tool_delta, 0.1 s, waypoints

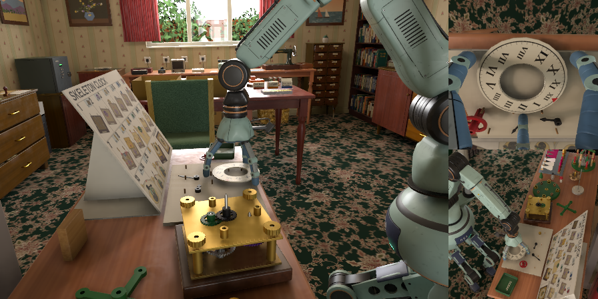R 23 334 778, 0 100 -1, -40 -1 -92, 139, tips 0 -78 147, 67 38 147, -67 38 147. Base. Camera 360, -1 33 94, 100 2 0

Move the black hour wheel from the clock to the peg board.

R500500494500500500501t500499500i500500500m500500501 B500500500
